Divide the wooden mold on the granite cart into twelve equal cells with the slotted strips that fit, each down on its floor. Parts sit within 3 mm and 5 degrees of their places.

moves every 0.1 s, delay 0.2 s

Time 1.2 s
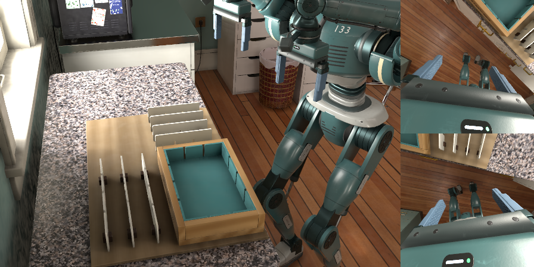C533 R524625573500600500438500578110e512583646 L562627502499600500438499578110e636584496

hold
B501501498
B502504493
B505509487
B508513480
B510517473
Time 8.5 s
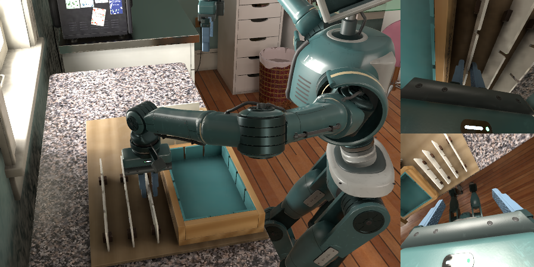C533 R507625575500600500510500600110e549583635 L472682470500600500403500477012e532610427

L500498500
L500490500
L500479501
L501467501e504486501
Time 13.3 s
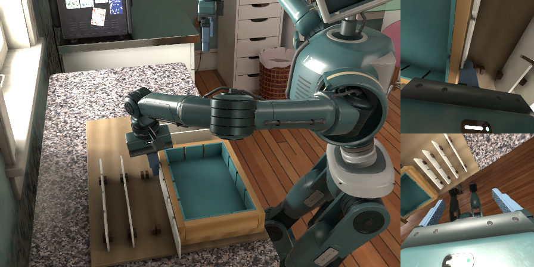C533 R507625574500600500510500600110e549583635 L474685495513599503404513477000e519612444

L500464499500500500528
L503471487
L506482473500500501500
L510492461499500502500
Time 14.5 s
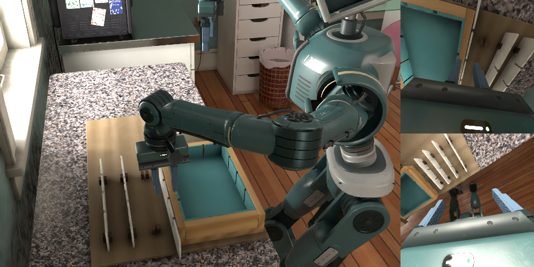C533 R507625575500600500510500600110e549583635 L485669455503600501403504477028e545608417

L512504454499500502500
L509503463
L505503475
L502503488
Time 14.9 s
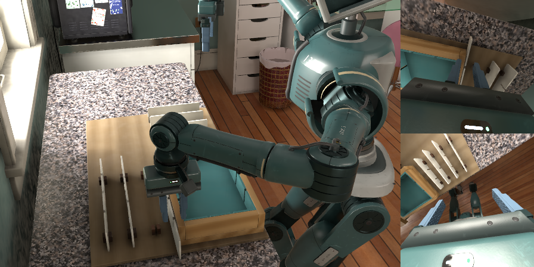C533 R507625574500600500510500600110e549583635 L490670434500600501403500477028e559618407

L501502497
hold
hold
L501507500
L502516500
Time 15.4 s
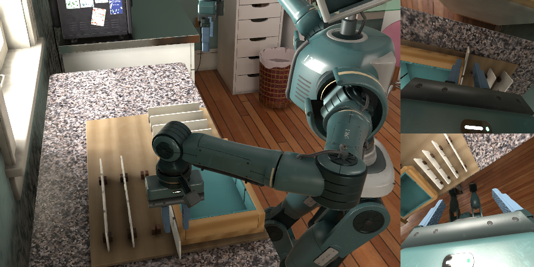C533 R507625575500600500510500600110e549583635 L491671430500600500403500477028e562620406

L502523499
L501526500500500500488
L500522500
L500516500
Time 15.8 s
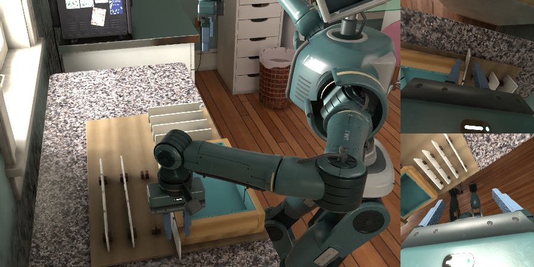C533 R507625575500600500510500600110e549583635 L492677429500600500403500477028e563622406

L500509500
hold
hold
L500500500500500500484
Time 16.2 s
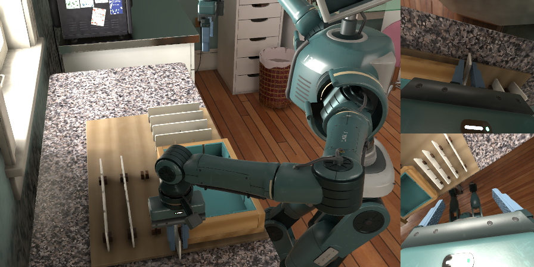C533 R507625575500600500510500600110e549583635 L492685430500600500403500477016e563623406

hold
hold
hold
L500498500
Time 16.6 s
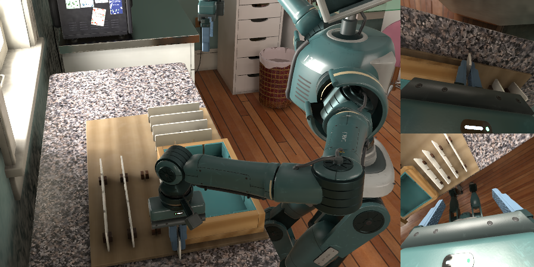C533 R507625575500600500510500600110e549583635 L492685429500600500403500477004e563623406

L499489500
L498478500
L498468500
L499462500
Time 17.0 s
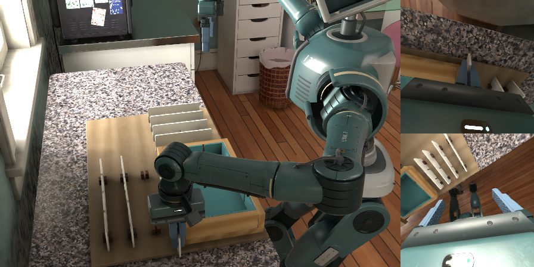C533 R507625574500600500510500600110e549583635 L492682429500600500403500477004e563623406

L500467500
L500476501
L499488500
L500496500
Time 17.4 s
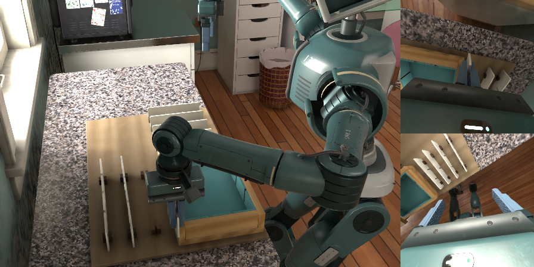C533 R507625575500600500510500600110e549583635 L492667429500600500403500477004e562620406

L500500500
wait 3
L507500505501499501500
L516500511
L525500518501500500500
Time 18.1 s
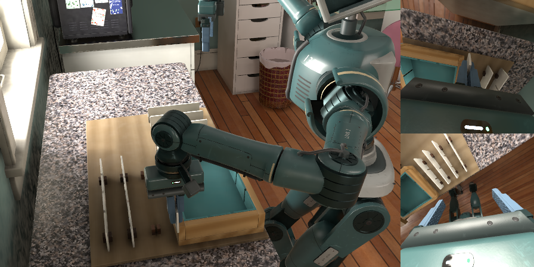C533 R507625575500600500510500600110e549583635 L491665429500600500403500477004e562620406

L532501523
L535501525
L535502526501500500500
L534504525
